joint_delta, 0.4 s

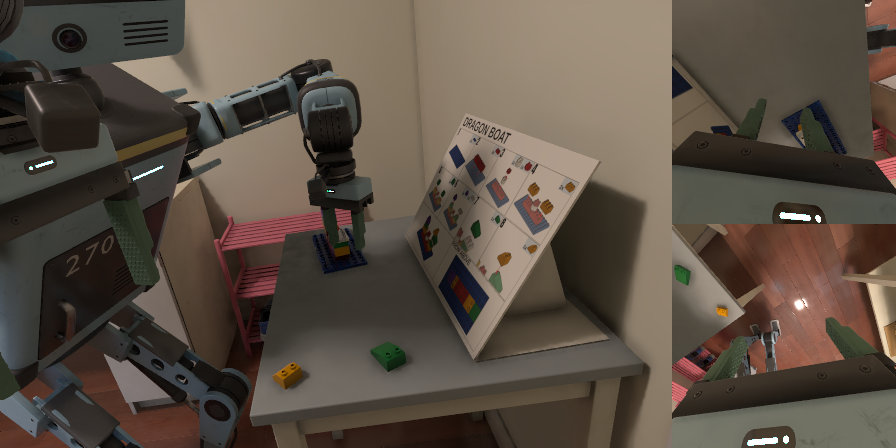R joints 13 133 35 112 129 -81 40, 443 -304 281, 0 0 -100, 0 -100 0, 110. L joints 139 43 -107 117 -84 80 -36, 463 184 96, -1 1 -100, -96 30 1, 49. Torso joints 288. Base. Camera 709 -466 423, -35 86 -39, 94 31 -15

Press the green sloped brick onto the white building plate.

R499500500500500501500500 L456374538376501511124500 B500500500
